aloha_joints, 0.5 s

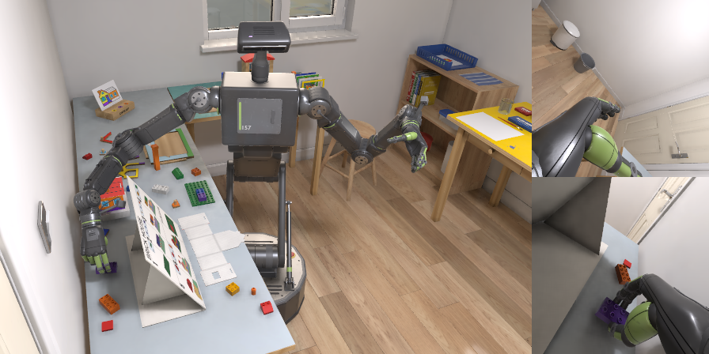R joints 27 59 -25 64 90 -47 -36, 531 -496 42, 8 10 -99, 96 25 11, 27, tips 15 24 124, 24 66 125, 6 65 125, -10 42 56, -22 42 51. L joints -10 40 69 121 89 -80 82, 353 466 387, 67 -74 -5, -68 -64 35, 96, tips 15 12 123, 21 -106 124, 4 -106 125, -13 -107 122, -28 -104 102. Torso joints 395. Base. Camera 1574 -29 1109, -83 3 -56, 2 100 3
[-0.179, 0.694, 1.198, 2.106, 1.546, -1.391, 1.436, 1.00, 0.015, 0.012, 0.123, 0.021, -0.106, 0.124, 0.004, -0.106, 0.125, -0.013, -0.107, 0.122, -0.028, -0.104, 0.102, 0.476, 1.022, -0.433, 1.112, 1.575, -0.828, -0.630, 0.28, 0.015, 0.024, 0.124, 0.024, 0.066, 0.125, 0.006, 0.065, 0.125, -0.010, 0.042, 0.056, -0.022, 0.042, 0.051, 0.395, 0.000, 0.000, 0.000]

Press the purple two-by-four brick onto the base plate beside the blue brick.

[-0.180, 0.691, 1.197, 2.106, 1.545, -1.391, 1.434, 1.00, 0.015, 0.012, 0.123, 0.021, -0.106, 0.124, 0.004, -0.106, 0.125, -0.013, -0.107, 0.122, -0.028, -0.104, 0.102, -0.111, 1.273, -0.040, 1.411, 1.997, -0.614, -0.994, 0.12, 0.018, 0.045, 0.119, 0.023, 0.055, 0.122, 0.006, 0.056, 0.121, -0.010, 0.042, 0.056, -0.021, 0.041, 0.052, 0.396, 0.000, 0.000, 0.000]
